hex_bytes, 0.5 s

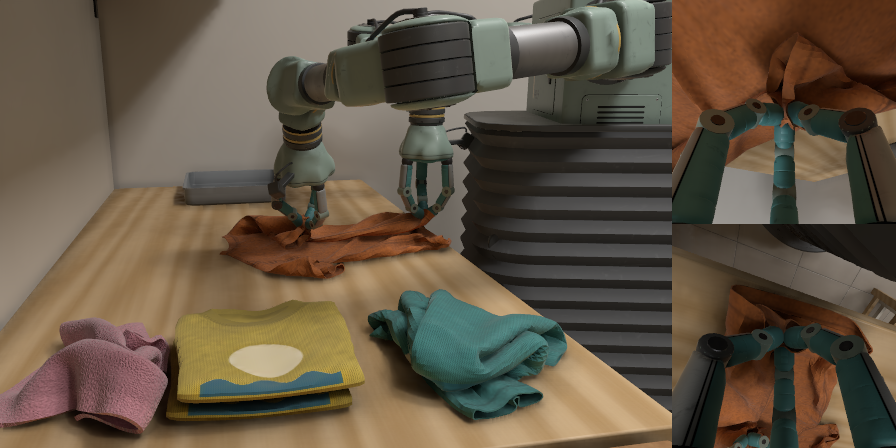R 151 242 1057, 0 100 0, 1 0 -100, 2, tips 0 -9 145, 7 5 144, -8 5 144. L -49 246 1009, 1 92 39, -100 5 -8, 2, tips 0 11 144, 7 -4 142, -7 -3 142. Base. Camera 289, 0 24 97, 100 0 0

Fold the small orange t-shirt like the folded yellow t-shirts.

82C7417A57C68067FED818008008008008008008008008007F87F480B800800800E9B800800800800800800800800800800800800
